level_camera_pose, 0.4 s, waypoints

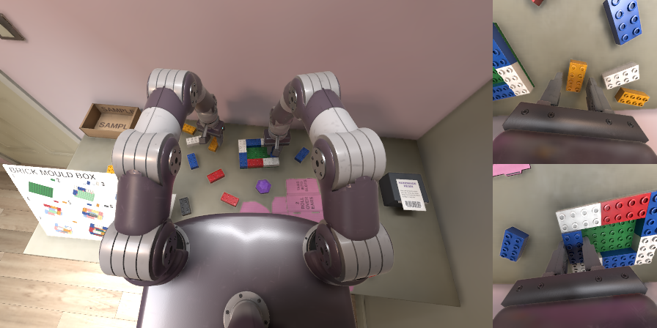R 113 817 478, 0 100 0, -100 0 -6, 30. L -134 805 519, 1 100 0, -93 0 36, 46. Base. Head 0 63. Camera 847, 0 89 45, 100 0 0
R528704369500600500400500494030 L467701380501600500407500536046 B500500500 E500500

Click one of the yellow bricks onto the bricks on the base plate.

R528706369500600500400500494000 L466707380501600500406500535046
